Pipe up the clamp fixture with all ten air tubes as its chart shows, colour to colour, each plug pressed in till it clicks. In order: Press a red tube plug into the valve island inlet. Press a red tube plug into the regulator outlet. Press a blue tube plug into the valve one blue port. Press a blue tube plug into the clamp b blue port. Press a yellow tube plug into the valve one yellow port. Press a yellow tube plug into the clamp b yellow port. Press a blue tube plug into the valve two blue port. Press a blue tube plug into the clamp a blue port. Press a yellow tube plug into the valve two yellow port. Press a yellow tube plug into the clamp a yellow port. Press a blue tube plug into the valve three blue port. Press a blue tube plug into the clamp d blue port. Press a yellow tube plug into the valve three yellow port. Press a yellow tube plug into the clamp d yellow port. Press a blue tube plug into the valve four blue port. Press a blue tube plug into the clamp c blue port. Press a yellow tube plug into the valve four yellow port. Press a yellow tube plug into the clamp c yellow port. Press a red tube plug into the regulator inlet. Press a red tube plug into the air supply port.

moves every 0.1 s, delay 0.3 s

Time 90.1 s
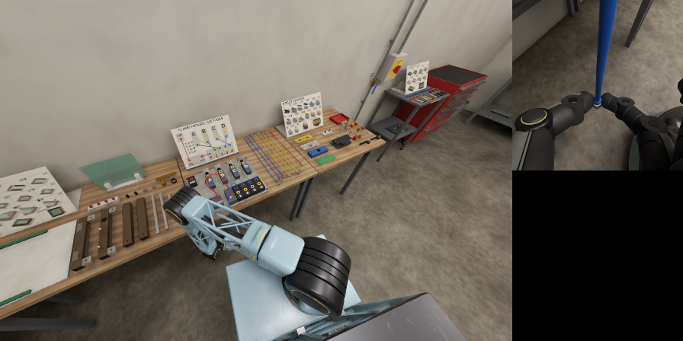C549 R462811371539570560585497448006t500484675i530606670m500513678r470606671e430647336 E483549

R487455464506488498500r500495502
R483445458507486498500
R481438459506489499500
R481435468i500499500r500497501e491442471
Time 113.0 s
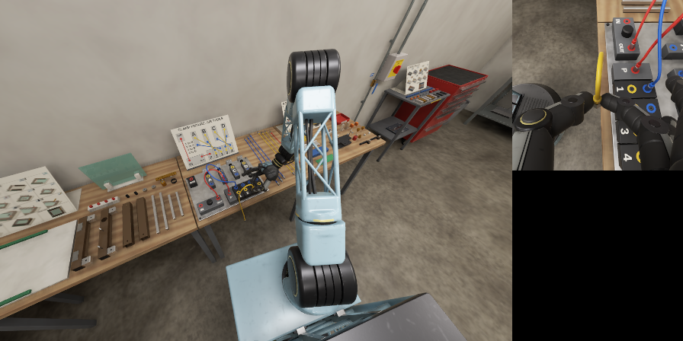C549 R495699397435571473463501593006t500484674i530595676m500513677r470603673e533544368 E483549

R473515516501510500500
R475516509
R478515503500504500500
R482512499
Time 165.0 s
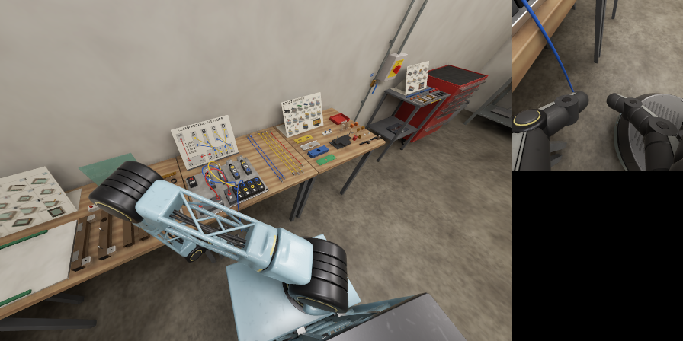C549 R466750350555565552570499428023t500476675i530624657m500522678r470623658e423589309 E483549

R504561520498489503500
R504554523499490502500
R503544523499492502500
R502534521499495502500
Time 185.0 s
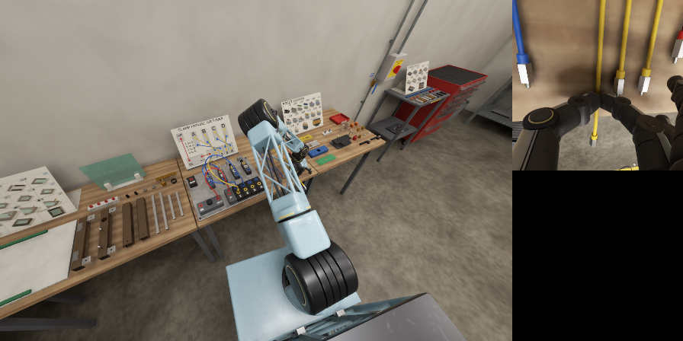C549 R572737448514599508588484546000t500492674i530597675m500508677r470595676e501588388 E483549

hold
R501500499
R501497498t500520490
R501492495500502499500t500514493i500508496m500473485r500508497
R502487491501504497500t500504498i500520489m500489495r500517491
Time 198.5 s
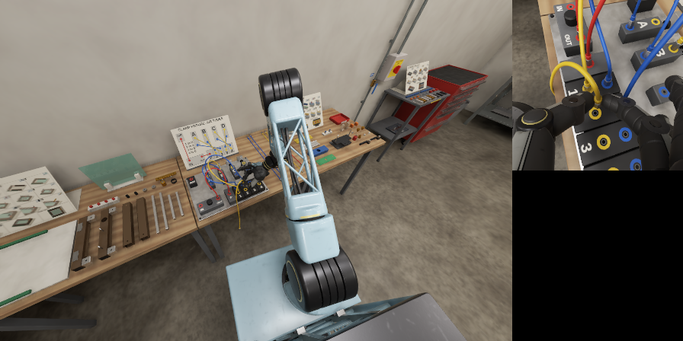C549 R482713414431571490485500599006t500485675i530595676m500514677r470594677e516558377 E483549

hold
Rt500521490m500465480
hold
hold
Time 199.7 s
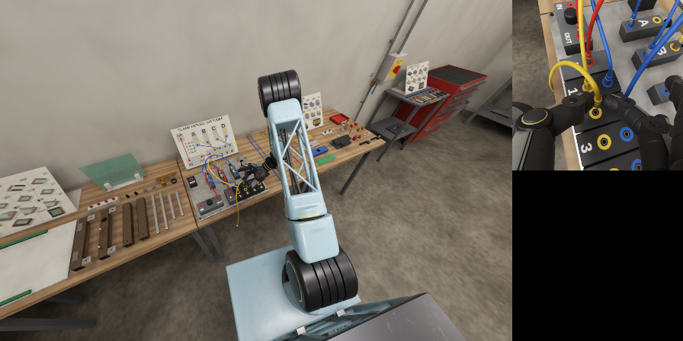C549 R483715414430571489485500599006t500484675i530595676m500514677r470594677e515560378 E483549

R500510500
R500509500
R501509500
R500509500
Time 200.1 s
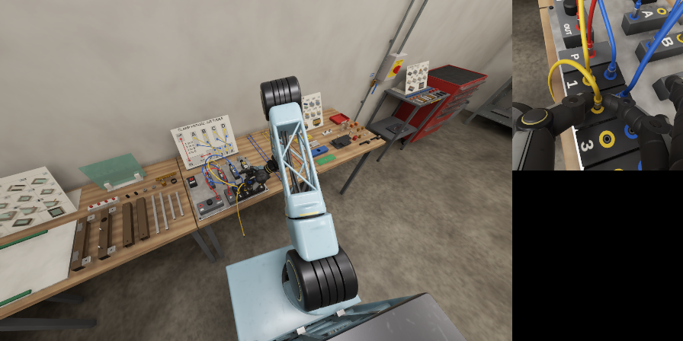C549 R484721414429570489485501599006t500484675i530595676m500514677r470594677e517565382 E483549

R500509500
R499509500
hold
hold
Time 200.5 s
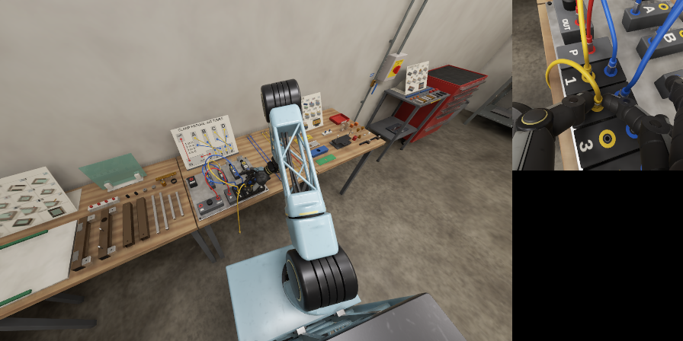C549 R484724414429570489485501599006t500485675i530595676m500514677r470594677e518568384 E483549

Rt500522489m500466481
hold
hold
hold
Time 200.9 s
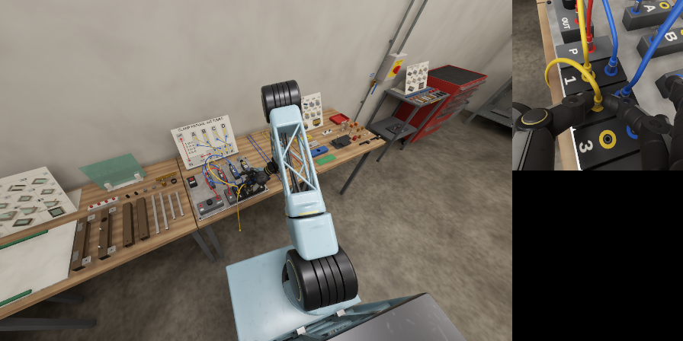C549 R484724414429569489485501599006t500484675i530595676m500514677r470594677e518569384 E483549

R500505500
hold
hold
hold
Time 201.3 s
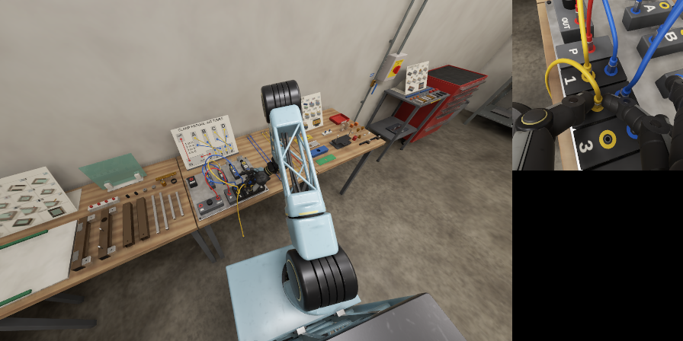C549 R484724414429569489485501599006t500485675i530595676m500514677r470594677e518569384 E483549

hold
hold
hold
hold
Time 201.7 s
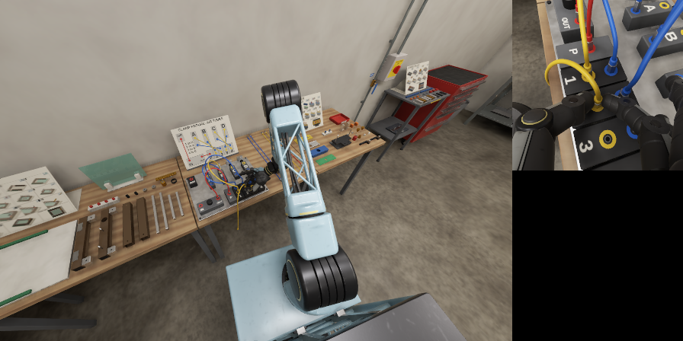C549 R484724414429569489485501599006t500485675i530595676m500514677r470594677e518568384 E483549

hold
hold
hold
hold
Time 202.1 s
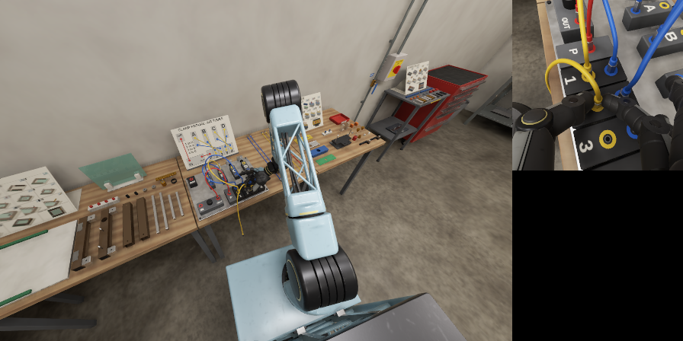C549 R484724414429569489485501599006t500485675i530595676m500514677r470594677e518568384 E483549

hold
hold
hold
hold
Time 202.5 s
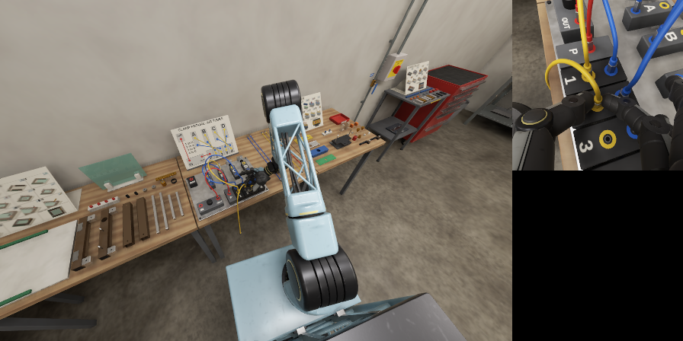C549 R484724414429569489485501599006t500485675i530595676m500514677r470594677e518568384 E483549

hold
hold
hold
hold
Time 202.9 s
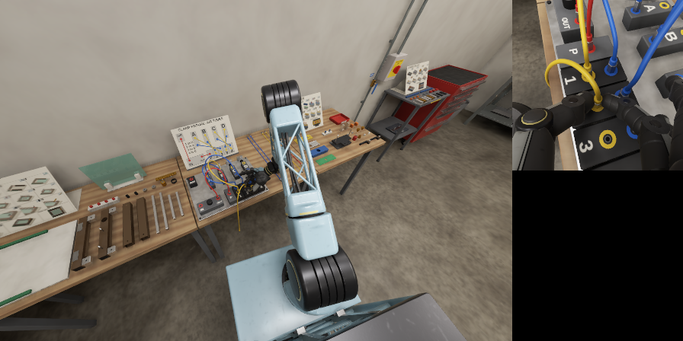C549 R484724414429569489485501599006t500485675i530595676m500514677r470594677e518568384 E483549

hold
R500503500t500513495m500480491
R500501500t500501500m500498500
Rt500499500m500501500
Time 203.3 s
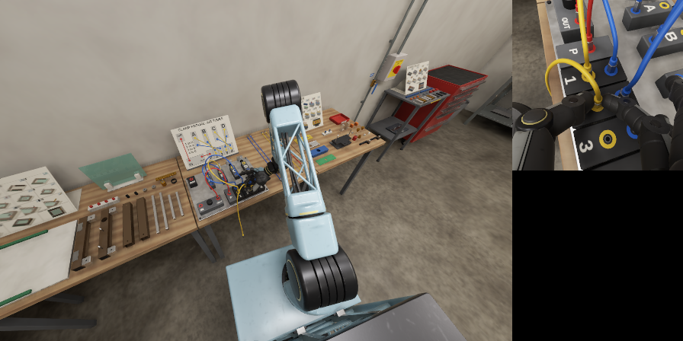C549 R484724414429569489485501599006t500485675i530595676m500514677r470594677e518568384 E483549

R499501500
Rt500500499
Rt500500499m500500499
Rt500497500m500504500
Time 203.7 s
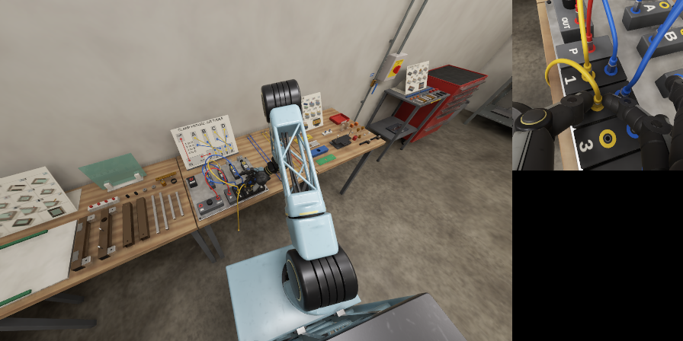C549 R484724414429570489485501599010t500482675i530595676m500516678r470594677e518568384 E483549

Rt500497500
Rt500497500
Ri500505497r500506497
Rt500498500i500517491m500501500r500517491
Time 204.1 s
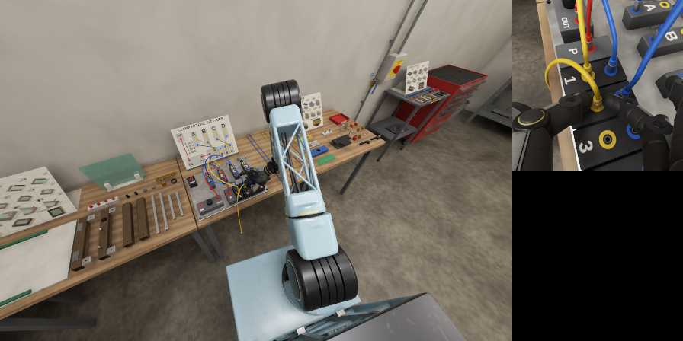C549 R484724414429570489485501599014t500481675i530595676m500518677r470594677e518568384 E483549

Rt500498501i500520489m500502501r500517491
Ri500519488r500516490
Ri500512491r500513490
R502499500r500511491
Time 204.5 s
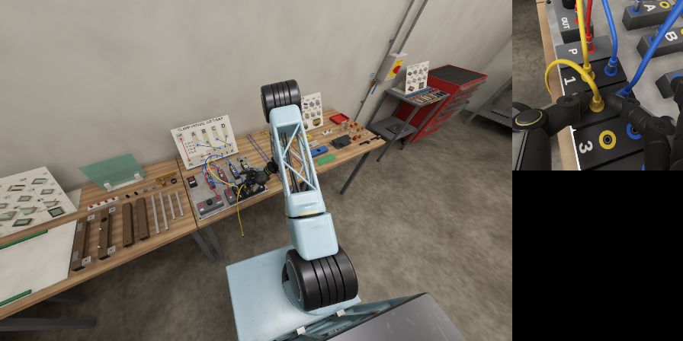C549 R484724414429570489485501599019t500478675i530605671m500520677r470605672e518568384 E483549

R504497500i500508493r500509493
R508492501i500505496
R514485502i500505496r500503498e504491495
R523477502500499501500i500503497e508485493
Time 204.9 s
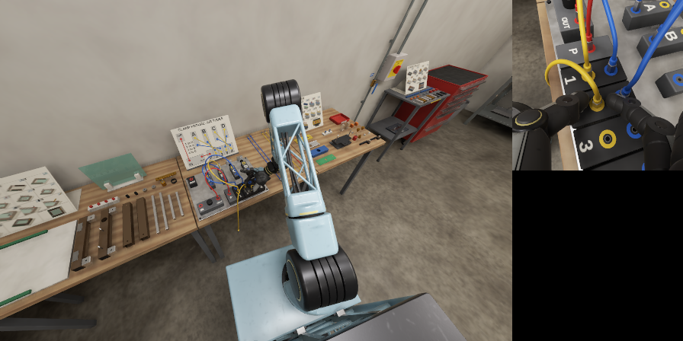C549 R485724414429570489485501599021t500477676i530618663m500521678r470620660e518568384 E483549

R531469501500496501500e513480490
R537461496500492501500i500503497r500501499e516477488
R540455489499486502500e516476486
R540451480499479503500t500499500m500501500e514478486
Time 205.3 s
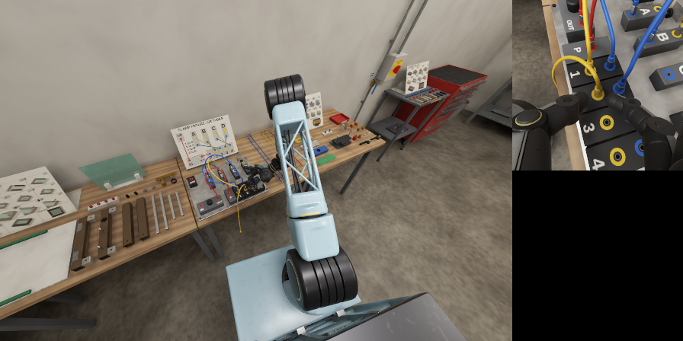C549 R492717414429569488484501599021t500477676i530622659m500521678r470624658e520564381 E483549

R540450472498473504500e511480487
R533453467497469505500e505483488
R523458465496467504500
R507467465496465503500
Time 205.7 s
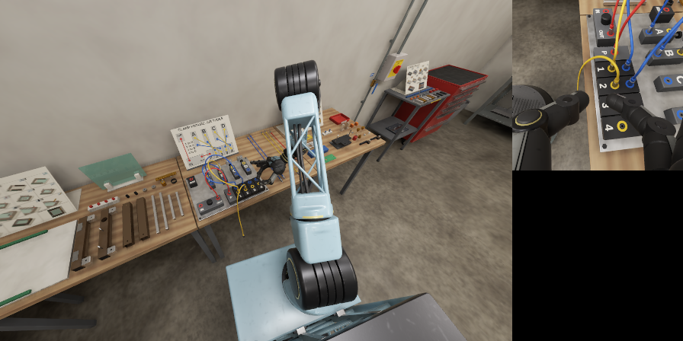C549 R508697408431567473463499593022t500476676i530622659m500522678r470623659e526553375 E483549

R491476465496463503500
R477485464495461502500e464498492
R466492464495460501500e454501491
R459495463496460500500e451501488
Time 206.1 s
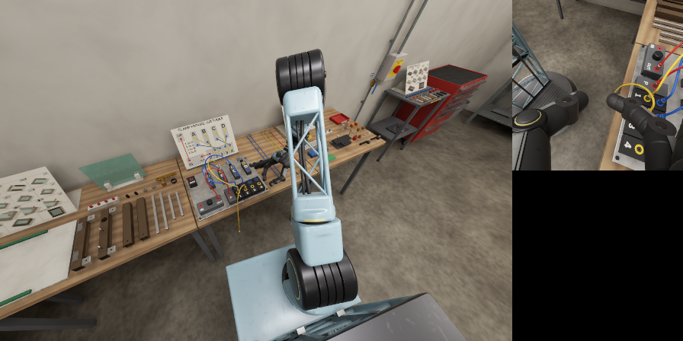C549 R516681393448563442425499566023t500476676i530622659m500522678r470623659e526546369 E483549

R457496462496460500500e450500483
R457496461496460500500e449500479
R457497461496461500500e449499475
R458500462497461499500
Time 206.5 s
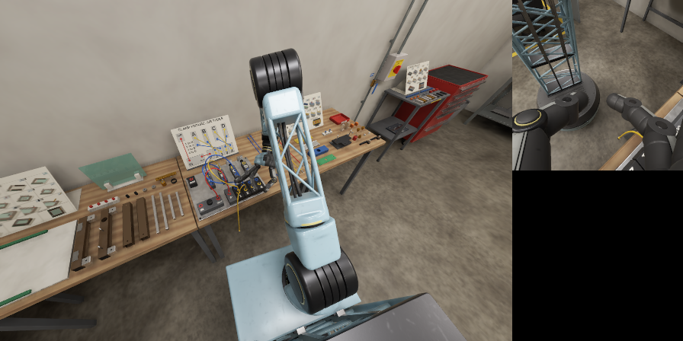C549 R504677377487559420401500516023t500476676i530622659m500522678r470623659e510544364 E483549

R462505465498461499500
R467513470499461499500
R471522475500461500500
R475530480501462501500e453514473
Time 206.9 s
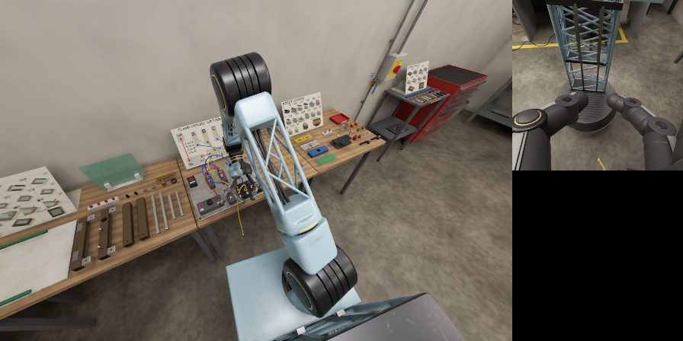C549 R487676362533555423408500460023t500476676i530622659m500522678r470623659e490543355 E483549

R478535483502462502500e454515471
R480537484502462503500e457515469
R481537485501461503500
R482538485501461504500
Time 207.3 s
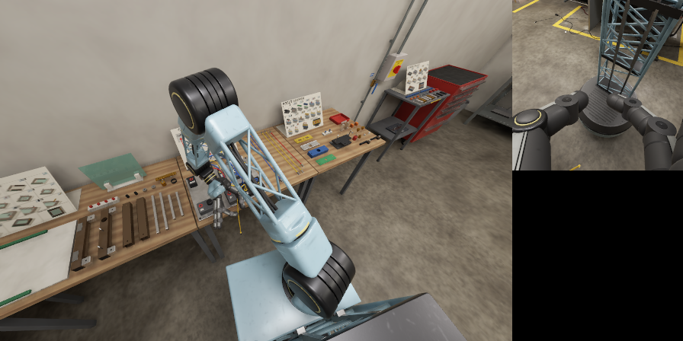C549 R477686353569555453443500418023t500476676i530622659m500522678r470623659e470548344 E483549

R482538484501462504500
R484539485501462504500
R486540487500463504500
R489545490499466504500
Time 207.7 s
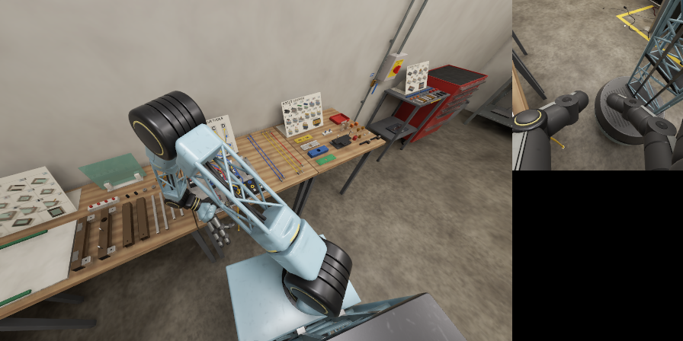C549 R469702348581558496496499400023t500476676i530622659m500522678r470623659e453555331 E483549

R492551495499470504500e466531463
R496559500499475504500e466541469
R499565505498481504500e468550477
R502568509498485504500e470557482
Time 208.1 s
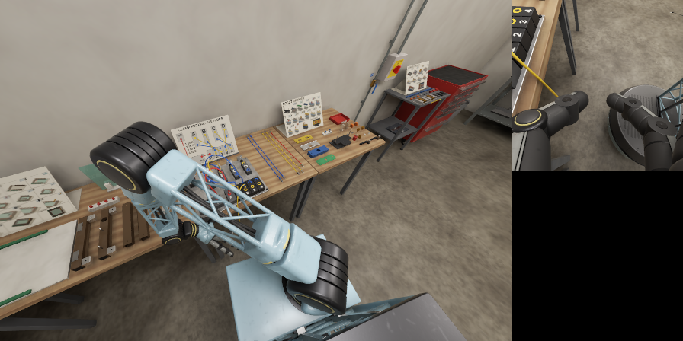C549 R463720345571561535545499411023t500476676i530622659m500522678r470623659e438563316 E483549

R504567511498486504500
R504566510497487504500
R504565510497488504500
R504565512498488504500
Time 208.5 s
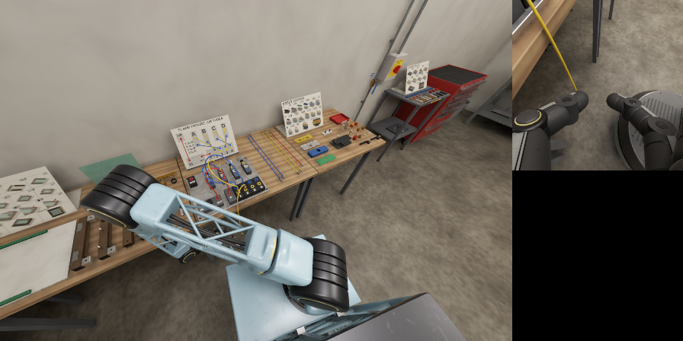C549 R461748347557565551567499426023t500476676i530622659m500522678r470623659e424585305 E483549

R504564514498488503500
R504562517498489503500
R504557521498491502500
R504551523498492502500
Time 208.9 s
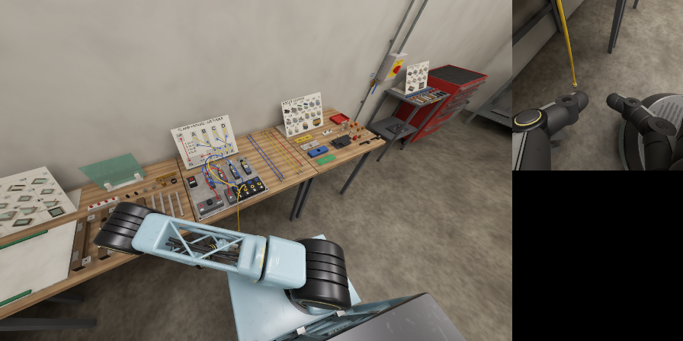C549 R462772351546568557578499437023t500476676i530622659m500522678r470623659e416611298 E483549

R503542524499493502500
R503533521500495501500
R502522516500497501500
R501514511500498501500
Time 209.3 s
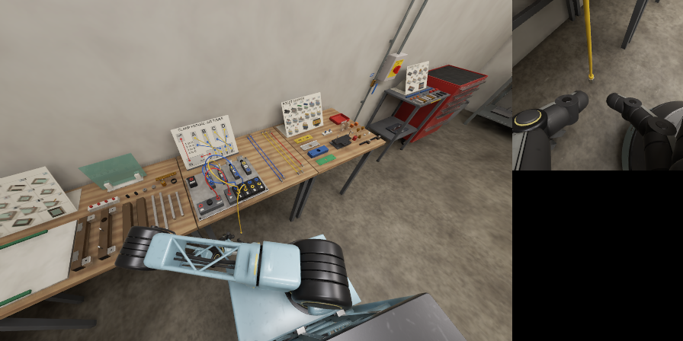C549 R463799360536570561586499450023t500476676i530622659m500522678r470623659e415637294 E483549

R501507505
hold
hold
hold
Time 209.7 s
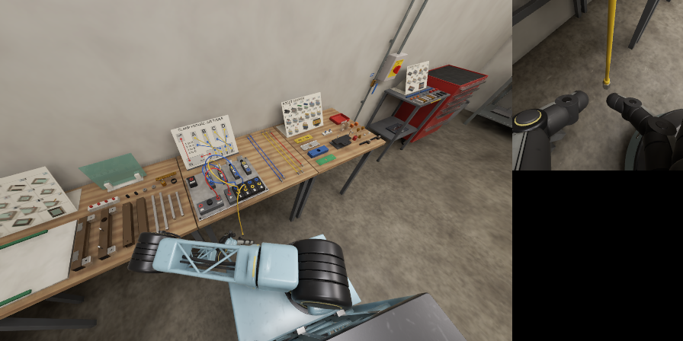C549 R464808366534570563588499453023t500476676i530622659m500522678r470623659e416649295 E483549

hold
hold
hold
hold
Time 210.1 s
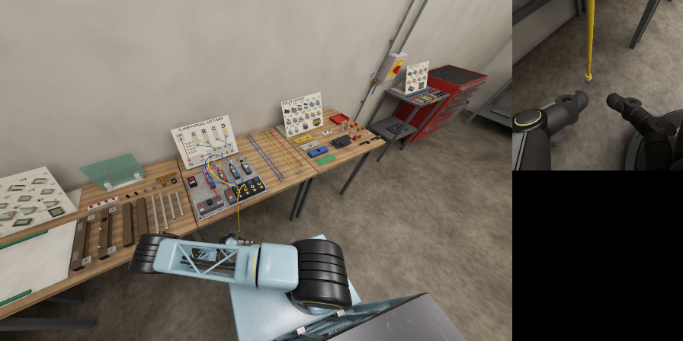C549 R464808366533570563589500454023t500476676i530622659m500522678r470623659e416650294 E483549

hold
hold
hold
hold
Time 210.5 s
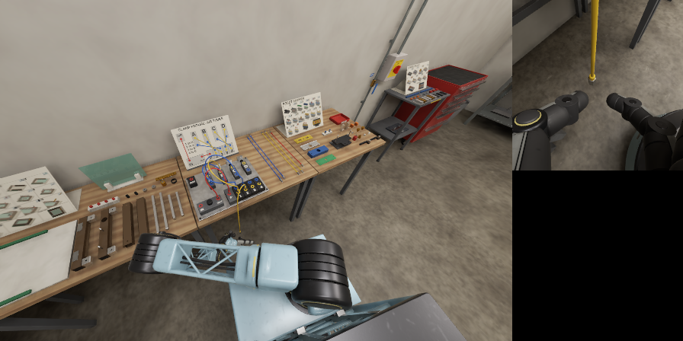C549 R464808366533570563589500454023t500476676i530622659m500522678r470623659e416650294 E483549

hold
hold
Re501499507
Re502497515
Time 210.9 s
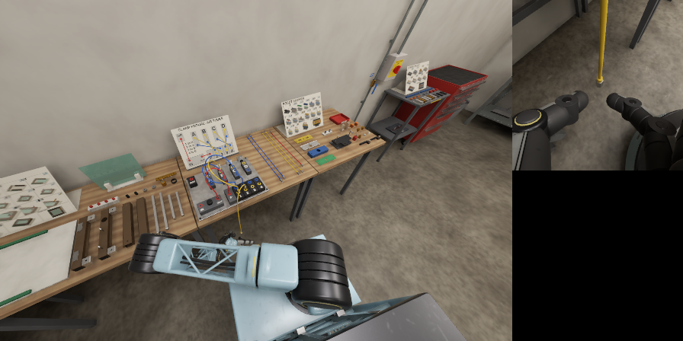C549 R464808366533570563589500454023t500476676i530622659m500522678r470623659e416650294 E483549

R500500501e502494518
Re503495520
Re504496521
R502501502500498500500e503499513
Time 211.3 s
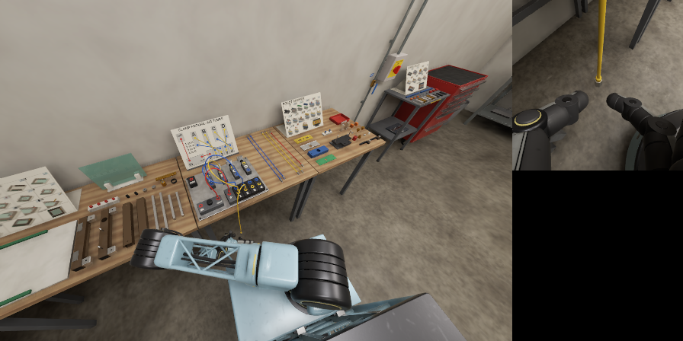C549 R464808366533570563589500454023t500476676i530622659m500522678r470623659e417649297 E483549

R505504504499494500500e501506500
R509507508499489499500e501515493
R514511512499485498500e505518506
R514513514499485498500e508518517
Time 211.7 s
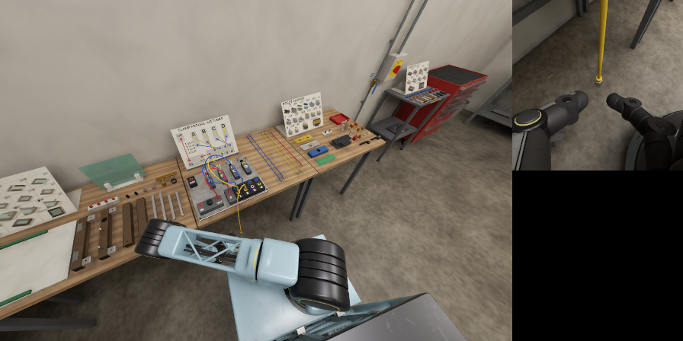C549 R464808367532571563589500455023t500476676i530622659m500522678r470623659e418648304 E483549

R511514513499489499500e510516524
R506512511500494500500e509512521
R505511511e510509524
R503509509e509507521
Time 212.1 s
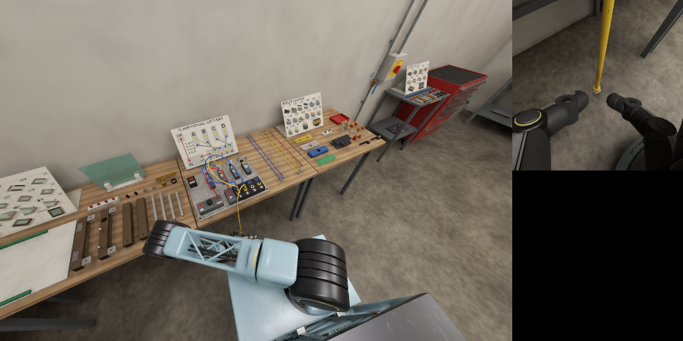C549 R469813372521571567596496473023t500476676i530622659m500522678r470623659e420654306 E483549

R502506507
R501503504
hold
hold
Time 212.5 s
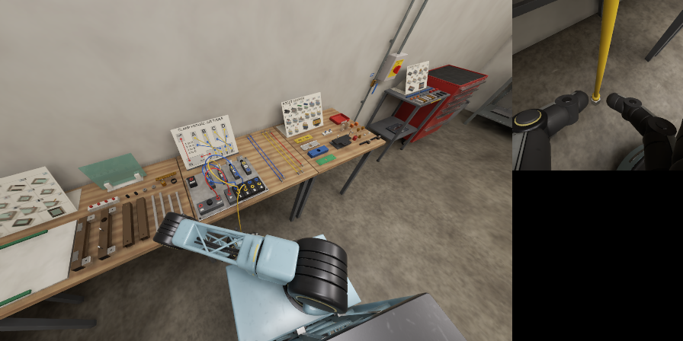C549 R471817376519571568597496476023t500476676i530622659m500522678r470623659e424658315 E483549

hold
Rt500504500i500502498m500496500
Rt500505500m500494500
Rt500505500
Rt500505500m500494500
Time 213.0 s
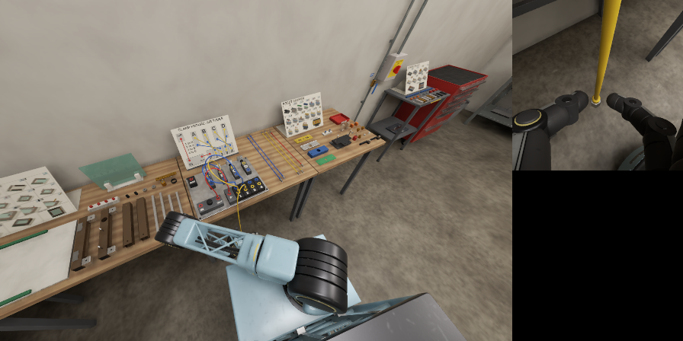C549 R471818377519571568597496477023t500476676i530622659m500522678r470623659e424659317 E483549

Rt500505500m500494500
Rt500505500m500494500
Rt500504498m500493497r500501499
Rt500512494i500499500m500479489r500498501
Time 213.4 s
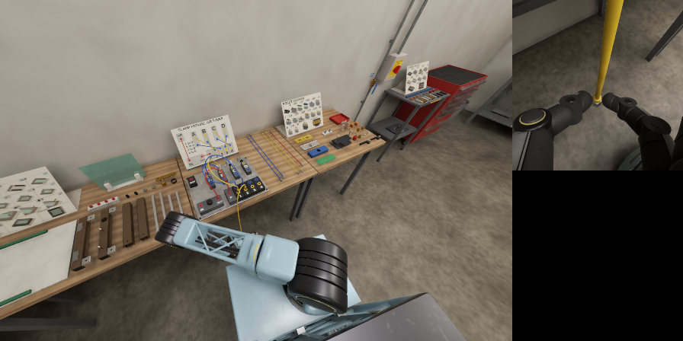C549 R471818377519571568597497477011t500481676i530621660m500516679r470623659e424659317 E483549

Rt500521490i500496503m500467481r500494505
Rt500523488i500493505m500465479r500492506
Rt500523488i500494504m500466480r500493505
Rt500523489i500497502m500465480r500495503
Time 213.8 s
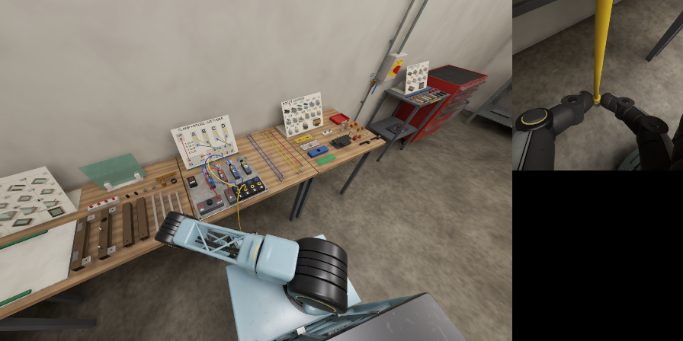C549 R471818377519571568597497477006t500483675i530619662m500513678r470620661e424659317 E483549

Ri500499500r500499501
hold
hold
R498494495501499500500
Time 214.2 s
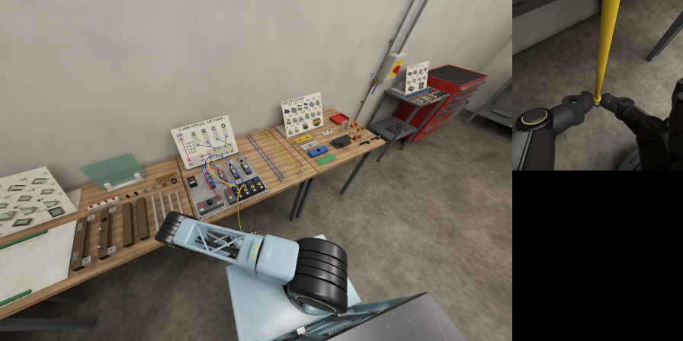C549 R471818377519571568597497477005t500484675i530607671m500513677r470607671e424659317 E483549

R496487489502497500500i500505497r500500499
R492476480503496500500
R489466472505495500500
R485454463507493500500
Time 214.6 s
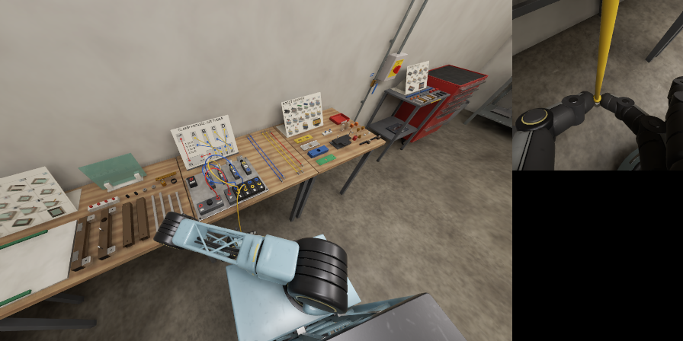C549 R470816375518570569597497478005t500484675i530603674m500512677r470608670e424659316 E483549

R483446458508493500500
R483440463506498501500e486450461
R484439472504504501500
R486442485501509500500
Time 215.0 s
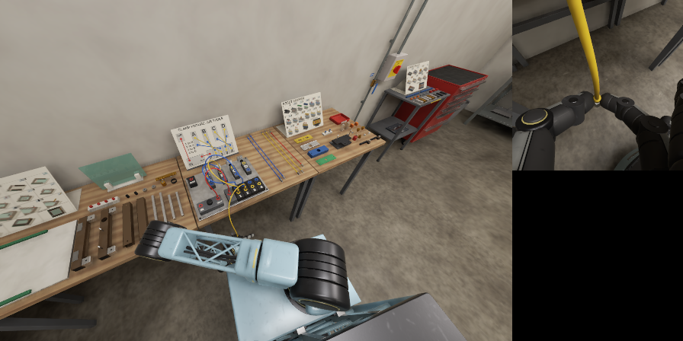C549 R465800362512565575599498486005t500484675i530608671m500512677r470602674e418649303 E483549

R488447493499512500500e497440458
R488449498498514500500e500442452
R487449498497516501500e506436479
R488450503496518502500
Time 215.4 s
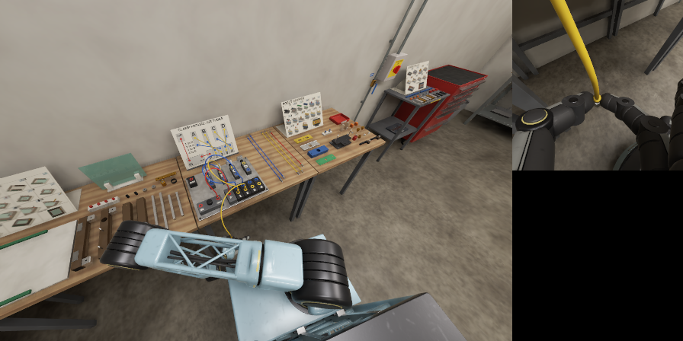C549 R459776352516563576598500480005t500484675i530608670m500512677r470602674e414625292 E483549

R492453508495518502500
R491452506496518501500
R491450506496519502500
R492450507496519502500
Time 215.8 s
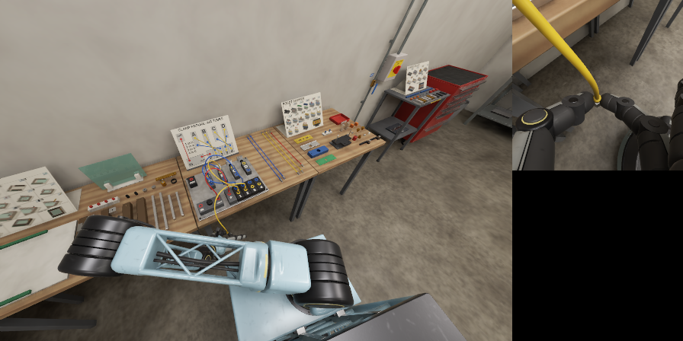C549 R455757352528566569592501462005t500484675i530608670m500512677r470602674e416600283 E483549

R495447510496519502500
R499443512496520503500
R503440515497520503500
R510437518497520503500
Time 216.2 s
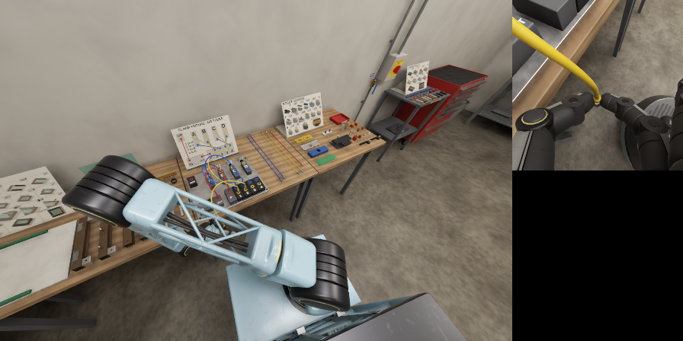C549 R452734354544572554578500437005t500484675i530608670m500512677r470602674e428573301 E483549

R516435520497521503500
R521432523497521502500
R524430526498522502500
R523429527498522503500e556460504
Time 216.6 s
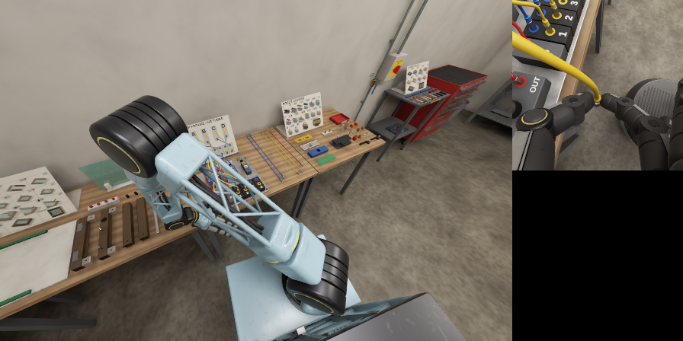C549 R455709360553576538557501418005t500484675i530608670m500512677r470602674e448550315 E483549

R521430529498522503500
R515435536499522504500
R508442545499522505500
R497452554499521506500
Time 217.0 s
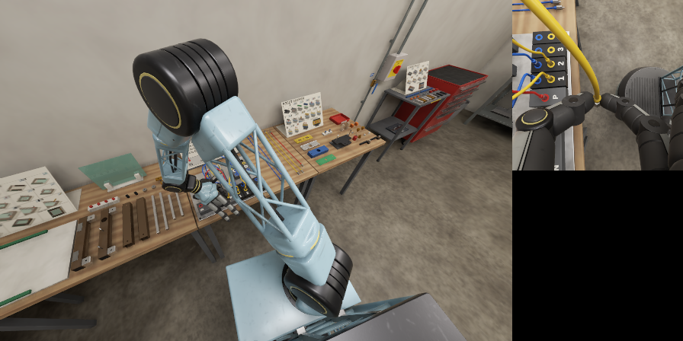C549 R464680370558580518530500405005t500484675i530608670m500512677r470602674e473530320 E483549

R487460560500520507500
R474471559503517507500
R463481555505513506500
R450493546508509504500e473526519
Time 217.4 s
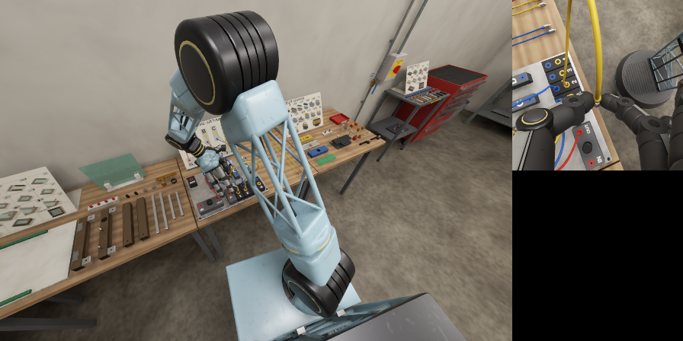C549 R466659385554584502504500400005t500485675i530608670m500512677r470602674e488523323 E483549

R440503539511505502500
R433510533514501501500
R429513529515499501500
R430518526514497501500
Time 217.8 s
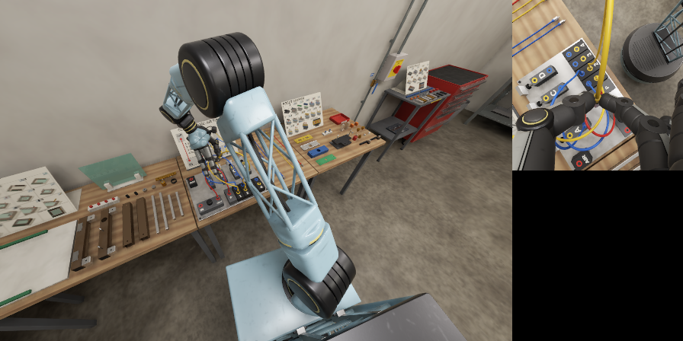C549 R448650409547588498482507402003t500485675i530608670m500511677r470602674e483531333 E483549

R433524523512495500500
R440535519510491499500
R448546514508487498500
R460557509504483496500
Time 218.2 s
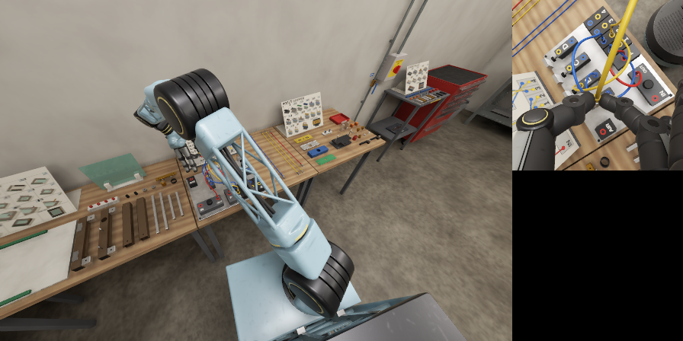C549 R420656422547587515484525405003t500485675i530608670m500511677r470602674e466546338 E483549

R471564506500481493500
R484565507498483491500
R495563508496487489500
R508556511494491488500
